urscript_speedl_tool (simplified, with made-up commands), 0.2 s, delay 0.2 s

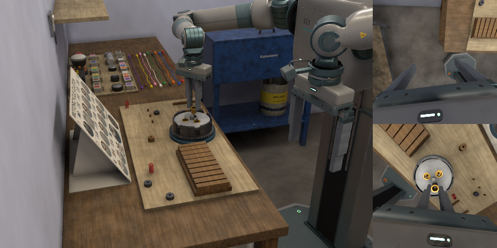R 16 634 1358, 0 100 0, -81 0 58, 26. L 276 472 766, 0 100 0, -41 0 91, 128. Base. Camera 1552, -1 46 89, 100 2 0

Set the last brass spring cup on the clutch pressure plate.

right: speedl(in_tool([0.000, 0.001, 0.022, 0.00, 0.00, 0.00]), a=5)
right: rq_move(255)
left: speedl(in_tool([0.000, 0.000, 0.000, 0.00, 0.00, 0.00]), a=5)
left: rq_move(0)
set_base([0.000, 0.000, 0.00])
